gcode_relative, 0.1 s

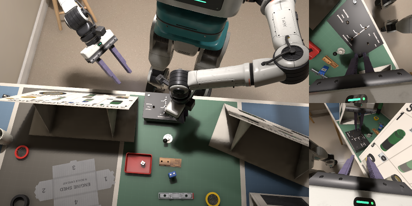R 378 -178 125, 26 65 -72, 93 -38 0, 50. L 443 85 61, 4 16 -99, -97 24 0, 20. Base. Camera 785 84 1023, -35 -12 -93, -31 95 0

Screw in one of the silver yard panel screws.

T2 G91 G1 X-0.2 Y-0.3 Z0.2 A-3.4 B0.7 C3.7 S20.3
